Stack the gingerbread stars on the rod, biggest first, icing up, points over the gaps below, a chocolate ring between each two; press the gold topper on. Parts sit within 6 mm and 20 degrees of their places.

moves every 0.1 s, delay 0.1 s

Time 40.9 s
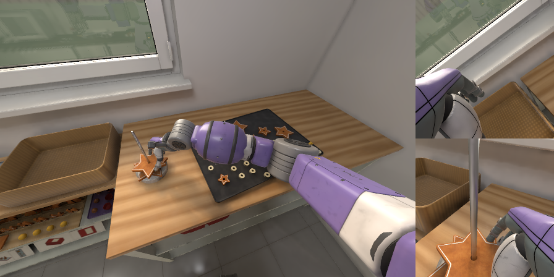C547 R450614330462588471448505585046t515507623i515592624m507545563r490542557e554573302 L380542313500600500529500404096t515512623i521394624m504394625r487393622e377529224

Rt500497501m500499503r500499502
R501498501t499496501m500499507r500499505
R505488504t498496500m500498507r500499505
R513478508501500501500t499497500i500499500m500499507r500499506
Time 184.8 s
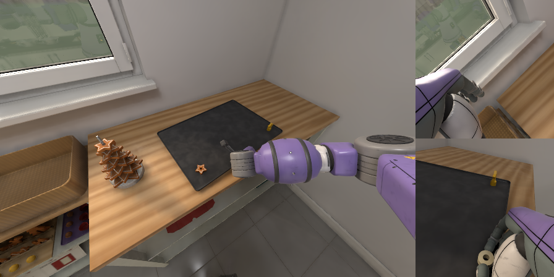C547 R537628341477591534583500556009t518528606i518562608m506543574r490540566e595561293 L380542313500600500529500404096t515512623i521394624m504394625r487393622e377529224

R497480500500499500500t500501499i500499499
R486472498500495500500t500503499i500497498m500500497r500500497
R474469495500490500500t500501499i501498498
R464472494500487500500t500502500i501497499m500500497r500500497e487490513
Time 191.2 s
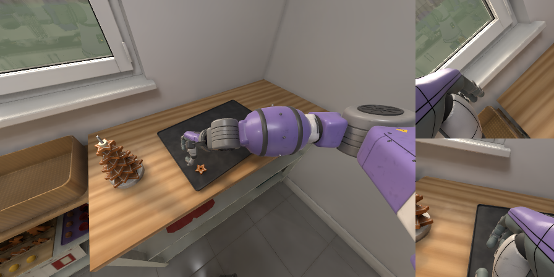C547 R485606328462591485463499593020t517523606i517571608m506543574r490540566e585550304 L380542313500600500529500404096t515512623i521394624m504394625r487393622e377529224

R543530499500499500500
R538526499
R528520499500499500500
R514510500
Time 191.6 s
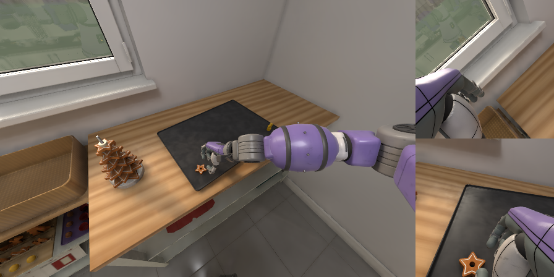C547 R502618327462591485461499592020t517523606i517571608m506543574r490540566e599553293 L380542313500600500529500404096t515512623i521394624m504394625r487393622e377529224

hold
hold
hold
R489505500
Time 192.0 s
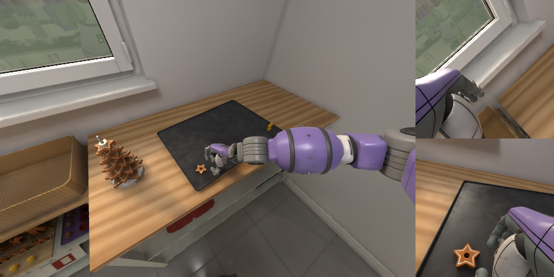C547 R504619327462591485461499592020t517523606i517571608m506543574r490540566e601554291 L380542313500600500529500404096t515512623i521394624m504394625r487393622e377529224

R480511501e482509511
R482514501
R489513501500500500500
R495514499
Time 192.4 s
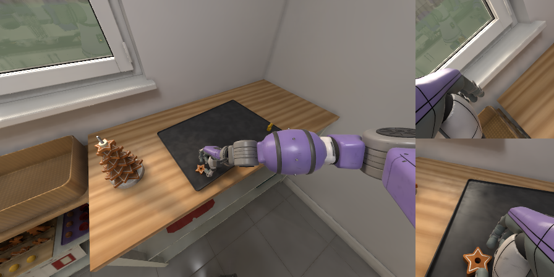C547 R498624327463591484461500592020t517523606i517571608m506543574r490540566e596557294 L380542313500600500529500404096t515512623i521394624m504394625r487393622e377529224

R498513499t500503500i500497500
R500509500t500505500i500495500
hold
Ri501495500
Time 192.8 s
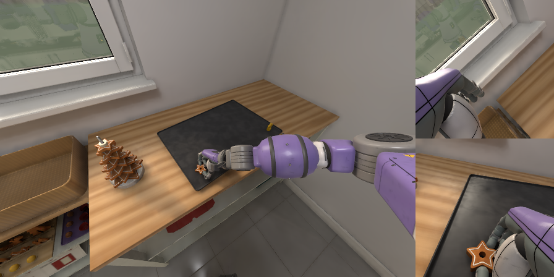C547 R497628327462591484461500592016t517525606i517568608m506543574r490540566e594560294 L380542313500600500529500404096t515512623i521394624m504394625r487393622e377529224

R500502500t499499500i500499500
Rt499501499i500497498m500500499r500500499
Rt500504498i501495497m500500497r500500497
R501500500t500506498i501493497
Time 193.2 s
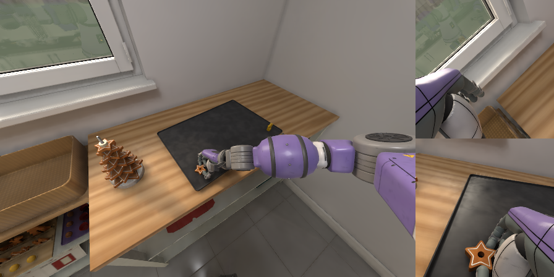C547 R497628327462591484461500592014t517525606i517567607m506543574r490540565e594560294 L380542313500600500529500404096t515512623i521394624m504394625r487393622e377529224

R501491500m500500497r500500497
R498480500i501493498m500500497r500500497
R489470501500498500500t500503499i501495499m500500497
R481464502500496500500t500502499i501496499m500500497r500500497e489479516
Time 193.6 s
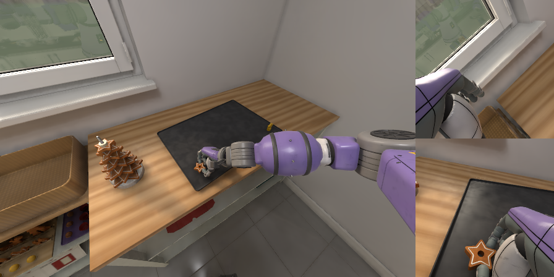C547 R496623327463591484461500592013t518527606i517566607m506544570r490540561e594558295 L380542313500600500529500404096t515512623i521394624m504394625r487393622e377529224

R472464503500495500500m500500497r500501498
R466465503500494500500m500500497r500501498
R463464503500494500500r500501499
R464465503500494500500
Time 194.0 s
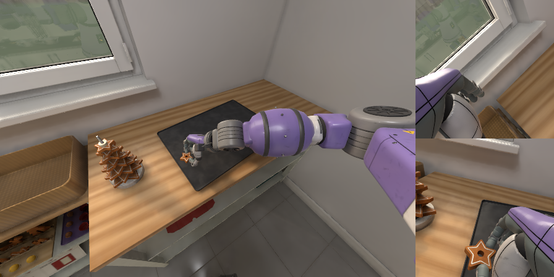C547 R483606328464591481453499588013t518527606i518566608m506544566r490541559e587550302 L380542313500600500529500404096t515512623i521394624m504394625r487393622e377529224

R463465503500494500500e469476517
R463465504500494500500
R463465504500494500500
R464466503500494500500
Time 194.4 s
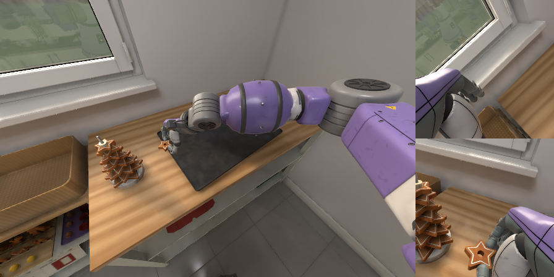C547 R467591330466591478445500584013t518527606i518567608m506544566r490541558e573540310 L380542313500600500529500404096t515512623i521394624m504394625r487393622e377529224

R463465503500493500500
R462467503500493500500
R459471501500494501500e460484504
R458478499500494501500e459487501
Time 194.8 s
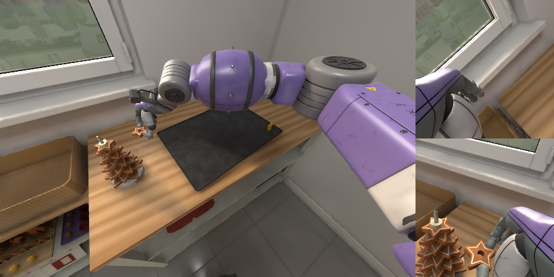C547 R450576331469591474437500578013t518527606i518566608m506544566r490541558e558532313 L380542313500600500529500404096t515512623i521394624m504394625r487393622e377529224

R458485497500494500500
R464493496501495500500m500501499r500501499
R478499496
R493500499t500502499i501495498
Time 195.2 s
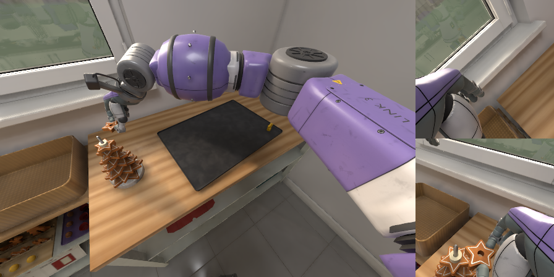C547 R434571329471592472430500572013t518527606i518567608m506544565r490542558e540529313 L380542313500600500529500404096t515512623i521394624m504394625r487393622e377529224

R500499500500500501500t500501499i500496498m500500499
R501500500
Rm501500500
Rm500500501
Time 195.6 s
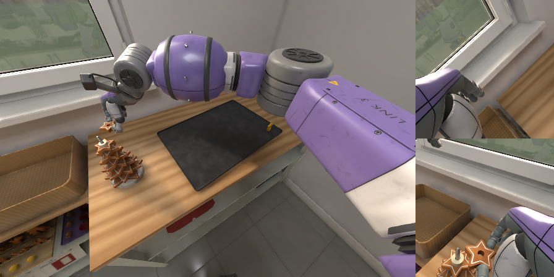C547 R433571329471591472430500572013t518527606i517566608m506544564r490542558e539529313 L380542313500600500529500404096t515512623i521394624m504394625r487393622e377529224

hold
R493500496501499498500
R480499489504498496500
R475500487505497495500
R482502490504498496500
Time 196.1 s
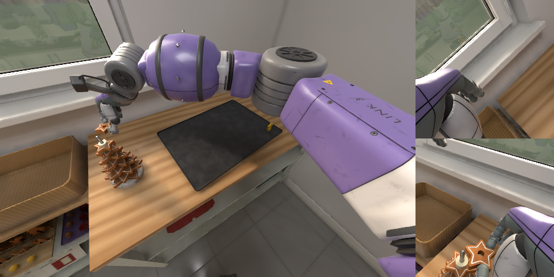C547 R429571327474593474429500571013t518527606i517566608m506544565r490542558e534528312 L380542313500600500529500404096t515512623i521394624m504394625r487393622e377529224

R491504495502499498500
R498507498
R500509500
R500509500
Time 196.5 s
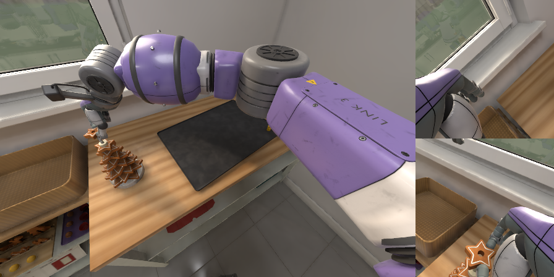C547 R424573324478595477428500569013t518527606i517566608m506544565r490542558e528528310 L380542313500600500529500404096t515512623i521394624m504394625r487393622e377529224

R500510500e500501500
R500511500
R500512500
R500513500e500512501
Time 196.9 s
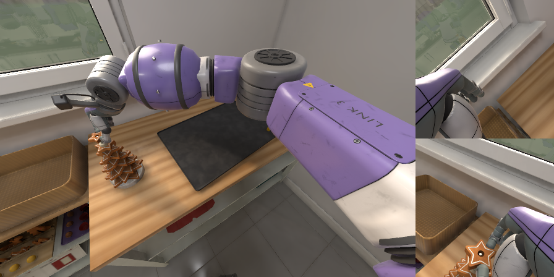C547 R424577324478595477428500569013t518527606i517566608m506544565r490542558e528529310 L380542313500600500529500404096t515512623i521394624m504394625r487393622e377529224

R500509500i500498500e500511501
R500503500t500500501i500499500
Rt500499500i500501500
Rt500498500i500502500
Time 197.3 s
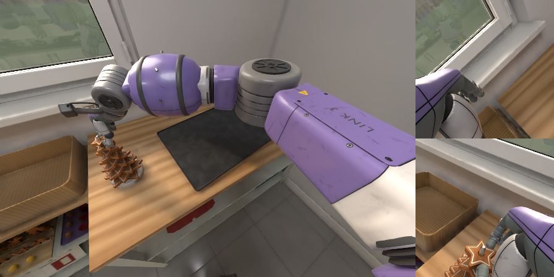C547 R424580324478595476428500569014t518527606i517567608m506544565r490542558e528532310 L380542313500600500529500404096t515512623i521394624m504394625r487393622e377529224

Rt500497500i500503500
Rt500496500i500503499
Rt499497500i499503500m500500502r500499502
Rm500499505r500499505
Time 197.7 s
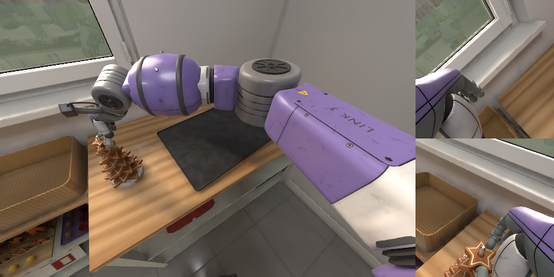C547 R424580324478595476428500569018t518524606i517570608m506544565r490542558e528532310 L380542313500600500529500404096t515512623i521394624m504394625r487393622e377529224

R502494502m500499507r500499506
R505484505m500500506r500499505
R514481511m500500504r500499504
R526486518
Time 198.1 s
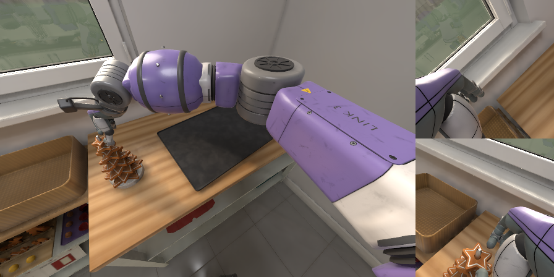C547 R425577325478595477428500569020t517522606i517571608m506543572r490541563e529531310 L380542313500600500529500404096t515512623i521394624m504394625r487393622e377529224

R534491525
R537494526m500500501e531498505
R535496525e529498503
R530496522
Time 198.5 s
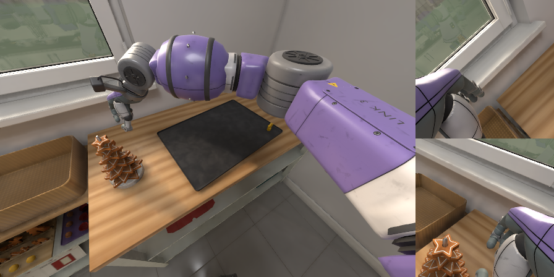C547 R439573335478595477428500569020t517522606i517571608m506543574r490540566e541530313 L380542313500600500529500404096t515512623i521394624m504394625r487393622e377529224

R521498515
R509499507
R502500501
hold
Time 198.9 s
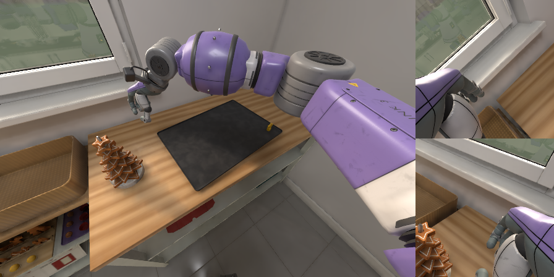C547 R448572342478595477428500569020t517522606i517571608m506543574r490540566e548530314 L380542313500600500529500404096t515512623i521394624m504394625r487393622e377529224

hold
Rt500500501i500501501
Rt500495509i498508510
Rt502483516i498521516
Rt500472516i499527514
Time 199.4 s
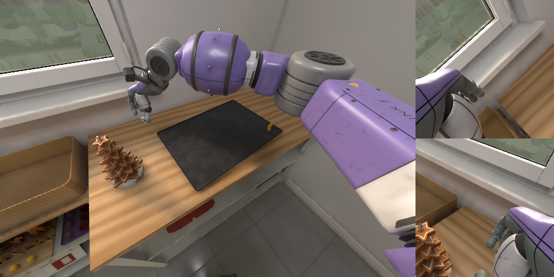C547 R448572342478595477428500569025t517520611i515576614m506543574r490540566e548530314 L380542313500600500529500404096t515512623i521394624m504394625r487393622e377529224

Rt500472508i501522506
Rt498482502i501514500
Rt497491499
hold
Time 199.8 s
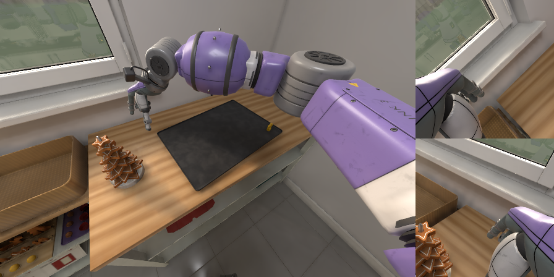C547 R448572342478595477428500569069t517489624i515604624m506543574r490540566e548530314 L380542313500600500529500404096t515512623i521394624m504394625r487393622e377529224

hold
R504501501500502500500t500509501i500495501
R510503503500506500500t500515502i500489502
R518505505500510500500t500516501i500489501
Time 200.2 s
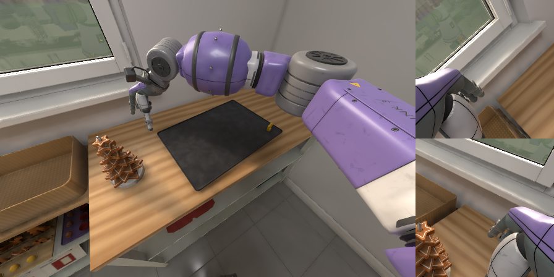C547 R449572342477595477429500571066t515492624i515603625m506543574r490540566e549530314 L380542313500600500529500404096t515512623i521394624m504394625r487393622e377529224

R524507507500514500500t500512500i500488500
R529508509500517501500t500511500i500488500
R532509509500518501500t500512500i500487500e528498498
R533510509499518500500t500513500i500487500e526498497
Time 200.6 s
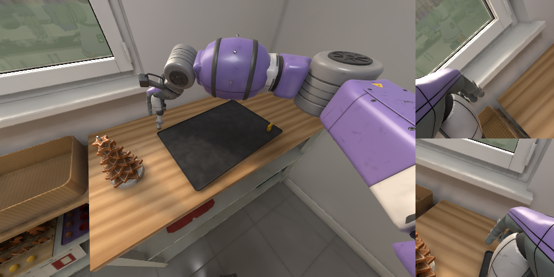C547 R460575345472594483447499585041t515509625i515587625m506543574r490540566e559530313 L380542313500600500529500404096t515512623i521394624m504394625r487393622e377529224

R533509509499519500500t500510500i500488500e524501496
R533509509500520501500t500503500i500496500e522503495
R532510508500519501500t500498500i500499500
R532510509499518500500t500498500i499500500
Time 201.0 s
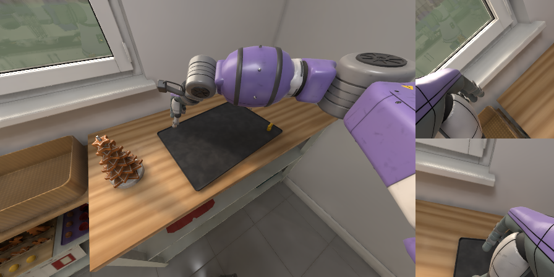C547 R474579349467594492474499596025t515519625i515575625m506543574r490540566e570531311 L380542313500600500529500404096t515512623i521394624m504394625r487393622e377529224

R532510509499519500500t500504499i500494499m500500499
R532510509500519500500t500502500i500498500m500500501
R532509509500519500500t500504500i500497500m500501500e514503495
R533510509500520501500t501509499i501493499m500500498r500501498e514503495
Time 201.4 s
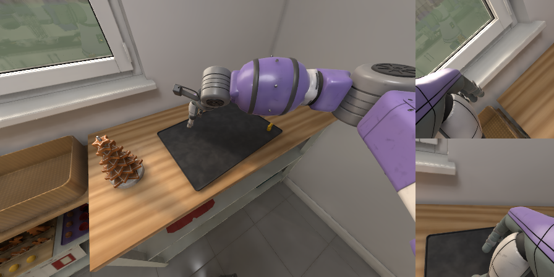C547 R489584354465594501502500600023t515520624i515573625m506543574r490540566e578534309 L380542313500600500529500404096t515512623i521394624m504394625r487393622e377529224

R532510509500519501500t500502500i500498500m500500499r500500501e512504495
R532510509500519500500t500498500i500502500m500500501r500500501
R531509509500518500500
R532510509500519500500m500500501
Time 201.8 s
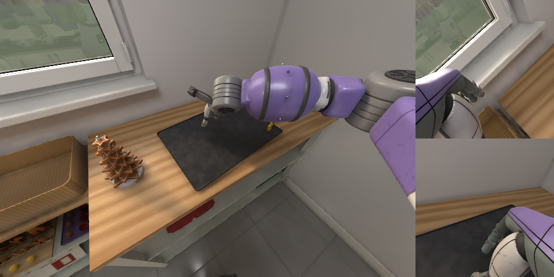C547 R503588358465593511531500595020t515522624i515572625m506544574r490540566e583535307 L380542313500600500529500404096t515512623i521394624m504394625r487393622e377529224

R532509509500519500500
R532509509501519500500e507504496
R532509509501519500500e506503497
R531510508500519500500e505504497
